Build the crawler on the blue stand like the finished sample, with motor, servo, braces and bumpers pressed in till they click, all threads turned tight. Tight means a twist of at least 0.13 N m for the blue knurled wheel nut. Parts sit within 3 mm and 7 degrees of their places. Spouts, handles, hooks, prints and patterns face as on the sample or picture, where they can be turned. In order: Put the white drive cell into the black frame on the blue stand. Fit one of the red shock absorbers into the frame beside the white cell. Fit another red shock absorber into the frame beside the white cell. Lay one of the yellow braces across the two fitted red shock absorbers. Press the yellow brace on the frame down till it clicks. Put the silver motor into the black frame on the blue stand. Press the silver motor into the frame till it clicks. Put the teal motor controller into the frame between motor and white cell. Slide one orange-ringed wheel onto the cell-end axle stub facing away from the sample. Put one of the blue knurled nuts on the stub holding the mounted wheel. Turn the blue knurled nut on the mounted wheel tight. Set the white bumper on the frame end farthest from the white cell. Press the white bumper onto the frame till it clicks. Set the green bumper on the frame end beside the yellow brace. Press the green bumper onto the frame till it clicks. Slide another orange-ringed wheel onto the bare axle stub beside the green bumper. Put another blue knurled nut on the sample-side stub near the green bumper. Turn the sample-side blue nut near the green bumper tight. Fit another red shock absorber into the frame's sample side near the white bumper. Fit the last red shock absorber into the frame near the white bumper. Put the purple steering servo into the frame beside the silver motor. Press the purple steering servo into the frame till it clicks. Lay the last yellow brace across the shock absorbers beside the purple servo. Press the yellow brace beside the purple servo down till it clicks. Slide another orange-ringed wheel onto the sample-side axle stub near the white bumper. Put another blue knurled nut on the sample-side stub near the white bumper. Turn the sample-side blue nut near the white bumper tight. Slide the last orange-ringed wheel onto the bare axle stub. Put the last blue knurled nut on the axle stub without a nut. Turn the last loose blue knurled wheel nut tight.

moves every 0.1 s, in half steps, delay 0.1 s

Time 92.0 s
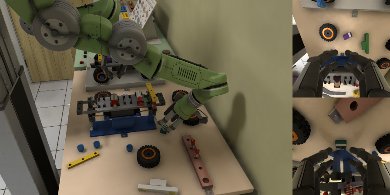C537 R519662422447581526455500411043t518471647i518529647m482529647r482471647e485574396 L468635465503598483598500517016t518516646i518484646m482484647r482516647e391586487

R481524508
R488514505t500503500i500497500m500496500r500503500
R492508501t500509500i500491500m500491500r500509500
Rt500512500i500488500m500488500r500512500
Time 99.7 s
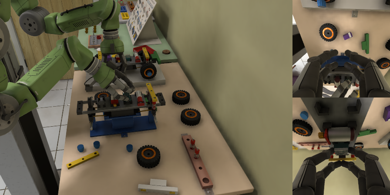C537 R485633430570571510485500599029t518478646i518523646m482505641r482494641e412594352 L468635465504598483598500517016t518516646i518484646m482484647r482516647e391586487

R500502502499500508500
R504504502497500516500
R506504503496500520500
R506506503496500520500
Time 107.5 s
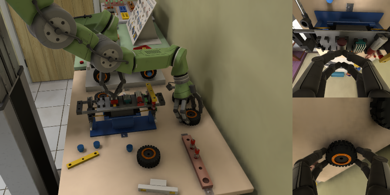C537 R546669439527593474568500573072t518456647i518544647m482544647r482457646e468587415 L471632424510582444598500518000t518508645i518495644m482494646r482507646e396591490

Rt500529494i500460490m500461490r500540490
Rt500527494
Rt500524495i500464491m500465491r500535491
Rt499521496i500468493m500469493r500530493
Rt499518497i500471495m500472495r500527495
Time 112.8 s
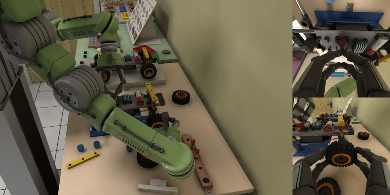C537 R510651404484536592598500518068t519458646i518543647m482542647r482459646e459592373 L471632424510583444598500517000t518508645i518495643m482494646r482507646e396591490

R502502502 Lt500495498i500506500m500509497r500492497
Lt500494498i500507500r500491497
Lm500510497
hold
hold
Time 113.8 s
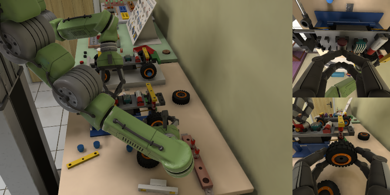C537 R510651407484536592598500518068t519458646i518543647m482542647r482459646e457593375 L471632424510583444598500517000t518507646i518495644m482495647r482507646e396591490

R498500528 Lt500494498
R498502522 Lr500489496
R499502514t500513498i501479497m501480497r501520497
Rt500505500i500493500m500493500r500507500
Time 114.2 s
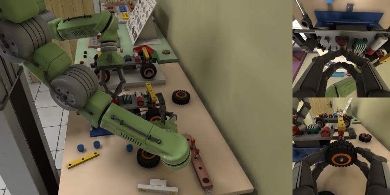C537 R509652412484536592598500518069t519458646i518543647m482542647r482459646e455593377 L471632425510583444598500518000t518507646i518495644m482496647r482507647e396591490

R502500502t500499500i500501500m500501500r500499500
R502500502t500499500i500501500m500501500r500499500
Rt500498500i500501500m500502500r500498500
Rt500498500i500502500m500502500r500498500
Rt500494500i500505500m500505500r500494500
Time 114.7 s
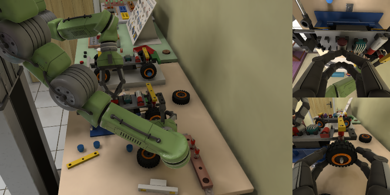C537 R509652413484536592598500518074t519456647i518545647m482545647r482456647e455594377 L472632425510583444598500518000t518507646i518496644m482495647r482507647e396591490

Rt500494500i500506500m500506500r500493500
Ri500504500m500504500r500495500
hold
hold
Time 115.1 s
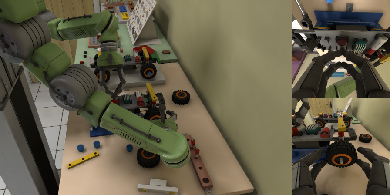C537 R509652413484536592598500518084t519450647i518550647m482550647r482450647e455594377 L472632425510583444598500518000t518507646i518496644m482495647r482507647e396591490

R503498494
R503494484t499503500r500501500
R506484472t499508500i500494500m500494500r500506500
R509472461t500513500i500489500m500489500r500512500
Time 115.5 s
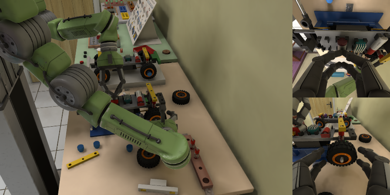C537 R509650411484536592598500518083t519451647i518550647m482550647r482450647e455593376 L472632425510582444598500518000t518507646i518496644m482495647r482507647e396591490

R511454467494498501500i500488500m500489500r500512500
R511434485486496505500t500506500i500488500m500488500r500512500
R518422504477494506500t500507500i500488500m500488500r500512500
R529418515469494507500t500511500i500488500m500488500r500512500
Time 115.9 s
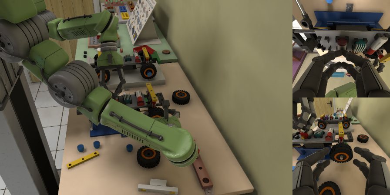C537 R511639405482542589598503519059t519463647i518537647m482537647r482464647e455586376 L472632424510583445598500517000t518507646i518496644m482495647r482507647e396591490

R539422515461494507500t500512500i500488500m500488500r500512500
R547430510455496508500t500507500i500495500m500494500r500505500
R548438502453500508500t500505500i500494500m500495500r500505500
R541444496453502506500t500505499i500492498m500492498r500507498e531438517 Le496506502
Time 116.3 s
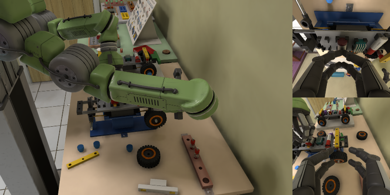C537 R519624407476566572597514519036t519474647i518526647m482525647r482475647e460576379 L472632425510582444598500518000t518507646i518496644m482495647r482507647e396591490

R511460493455504504500t500515495i500478492m500478492r500522492
R473482492456506502500t500505499i500493498m500492498r500507498
R445504491454508502500t500497501i500505502m500505502r500495502 L500522502500500500500
R430512492450512500500
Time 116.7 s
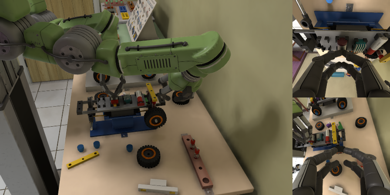C537 R518618404477585547597521509012t519484644i518512643m482512643r482488643e455569384 L472632425510582444598500517000t518507646i518495644m482495647r482507647e396591490

R422522493448518497500
R414530494448522495500e394530515
R408536494450528494500i500501500e391536506 Le496502502
R406538492456534494500
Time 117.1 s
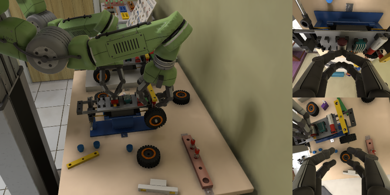C537 R501623402484598514598517487030t519477646i518523647m482522647r482478647e433575387 L472632425510582444598500518000t518507647i518496644m482495647r482507647e396592490

R407538490464542493500 L500522502
R407540490472548494500
R409538490478552496500e412514468 Le496502502
R409538490484554499500
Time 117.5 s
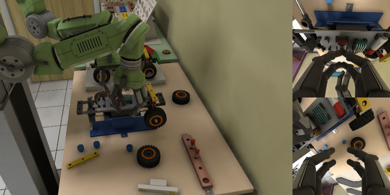C537 R478631399491599492586504449030t519477646i518523647m482523647r482477647e411578382 L471632425510582444598500518000t518507647i518496644m482495647r482507647e396591490

R411538490488556501500
R411538488490558501500
R411540488494558503500
R409542488495554506500
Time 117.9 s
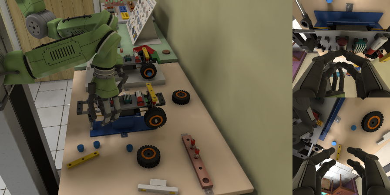C537 R461638397488599488562498422030t519477646i518523647m482523647r482477647e396581374 L471632425510582444598500518000t518507647i518496644m482495647r482507647e396591490

R407548490497548508500
R405556488501540508500
R419556489501528506500
R444550493502516504500
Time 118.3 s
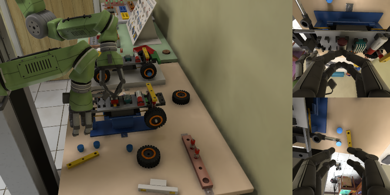C537 R440649394481598493534500406030t519477646i518523647m482523647r482477647e382580365 L471632425510582444598499518000t518507647i518496644m482495647r482507647e396591490

R470540497
R492528501500502502500
R502516502
Re496526502
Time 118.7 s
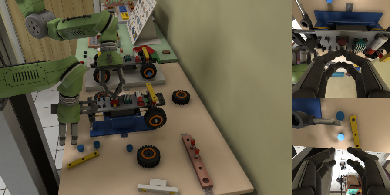C537 R434656394480598494529500404030t519477646i518523647m482523647r482477647e381580363 L471632425511582444598499518000t518508647i518496644m482495647r482507647e396591490

Re494526501
Re496526502
Re496524502
Re496524502
Re496524502
Re496524502
Re496524502
Re496524502
Re496524502
R506500501
Re495526506
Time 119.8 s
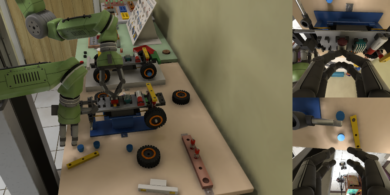C537 R434657394479598494529500404030t519477646i518523647m482523647r482477647e381581363 L471632425511582444598499518000t518508647i518496644m482495647r482507647e396591490

Re496524504
Re496524504
Re496520504
hold
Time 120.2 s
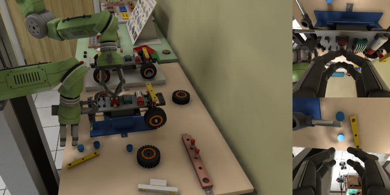C537 R434657394479598494529500404030t519477646i518523647m482523647r482477647e380582363 L471632425511582444598499518000t518508647i518496644m482495647r482507647e396591490

hold
R506506501
R508514501
R512526503500500502500e507524511 Le498502502
R514536503
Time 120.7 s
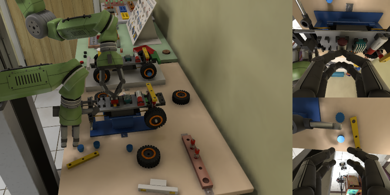C537 R435659394479598494529500404030t519477646i518523647m482523647r482477647e381584364 L471632425511582444598499518000t518508647i518496644m482495647r482507647e396590490

R516540503500500502500
R516538503
R514530505
R510520503t500502500i500497500m500497500r500503500
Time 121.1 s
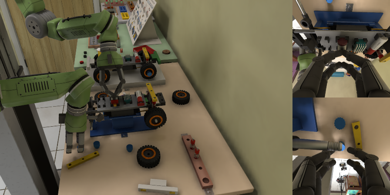C537 R437667395478597494529500404030t519477646i518523647m482523647r482477647e384588367 L471632425511582444598499518000t518508647i518496644m482495647r482507647e396590490

R506510501t500508500i500492500m500494500r500509500
R504504500t500511500i500490500r500510500
Rt500505500i500495500m500494500r500505500
Rt500499500i500500499m500494500r500504500
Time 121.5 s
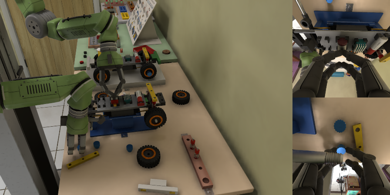C537 R438668395478597494529500404019t519484647i518518648m482517647r482486647e385589367 L471632425511582444598499518000t518508647i518496644m482495647r482507647e396590490

Rt500504498i500493497m500495498r500505498
Rt500512495i500483493m500487494r500514494
Rt500519493i500476490m500480490r500521490
Rt500519492i500474489m500481490r500520490
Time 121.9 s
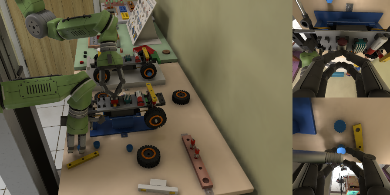C537 R438668395478597494529500404017t519484646i518517646m482507643r482495643e385589367 L471632425511582444598499518000t518508647i518496644m482495647r482507647e396590490

Rr500515492
Ri500474488m500486493
hold
R504488500
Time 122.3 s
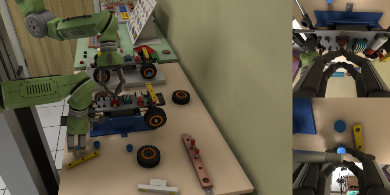C537 R438668395478597494529500404016t519485646i518517646m482506643r482496643e385589367 L471632425511582444598499518000t518508647i518496644m482495647r482507647e396590490

R506472499e498500502
R517448493498496500500e497500510
R529426489496492498500e500498518
R546408482494482495500
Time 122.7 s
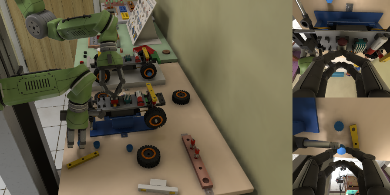C537 R441658394480598492532499405016t519485646i518517646m482506643r482496643e384588369 L471632425511582444598499518000t518508647i518496644m482495647r482507647e396591490

R556402479493468493500
R562406477491456493500
R568418480490450495500
R575432489492444497500
